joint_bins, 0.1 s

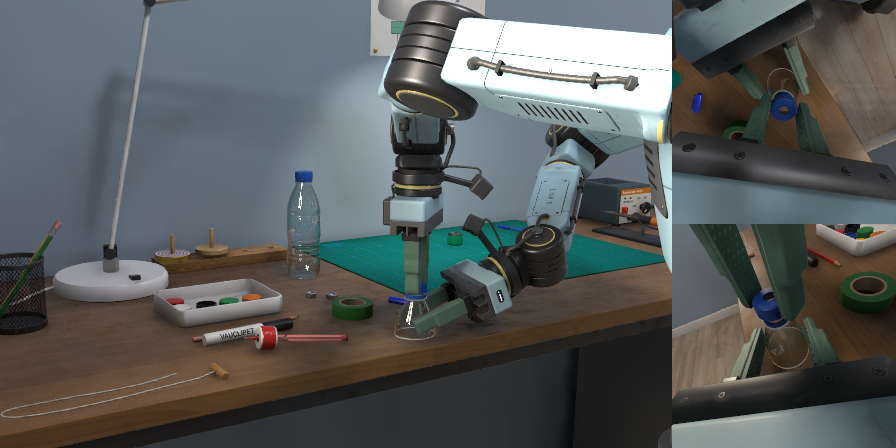R joints 63 64 -117 132 -42 -46 -74, 379 -164 23, 79 49 -37, 53 -85 0, 46. L joints 99 -17 -111 70 -72 71 77, 379 -163 78, -1 -1 -100, 9 100 -1, 31. Torso joints 191. Camera 209 965 382, 24 -95 -20, -97 -25 1

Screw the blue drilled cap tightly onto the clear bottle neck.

128 128 128 129 128 128 128 95 126 128 131 128 124 131 85 57 128
